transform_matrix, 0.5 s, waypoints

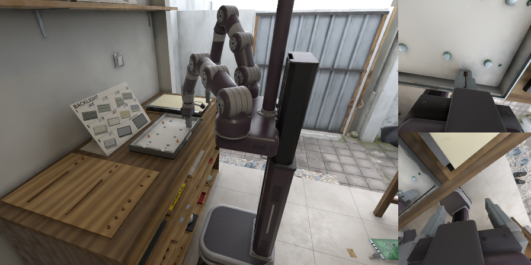R 280 -379 152, 0 1 -100, -42 -91 -1, 94. L 388 -206 33, 1 0 -100, 0 -100 0, 7. Base. Camera -40 866 637, 28 -82 -50, -95 -31 -1
right matrix: 0.906 -0.422 -0.001 0.280 -0.422 -0.906 0.007 -0.379 -0.003 -0.006 -1.000 0.152; gripper: 0.094
left matrix: 1.000 0.002 0.008 0.388 0.002 -1.000 0.002 -0.206 0.008 -0.002 -1.000 0.033; gripper: 0.007
base: 0.000 0.000 0.000

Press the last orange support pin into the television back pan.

right matrix: 0.906 -0.422 -0.001 0.279 -0.422 -0.906 0.005 -0.379 -0.003 -0.004 -1.000 0.152
left matrix: 1.000 0.001 0.006 0.387 0.001 -1.000 0.009 -0.205 0.006 -0.009 -1.000 0.023; gripper: 0.000
